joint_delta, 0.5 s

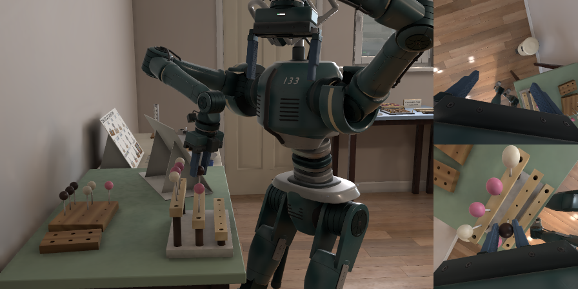R joints 110 20 -110 119 -82 84 -5, 347 -82 208, 7 -24 -97, -99 -17 -3, 28. L joints 152 50 -124 84 -65 103 -129, 452 352 508, 20 8 -98, 42 -91 1, 110. Torso joints 437. Base. Camera 1102 1010 567, -59 -78 -21, -80 60 -2

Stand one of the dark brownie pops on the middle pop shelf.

R487495490494483490502499 L499500500500500500500500 B500500500
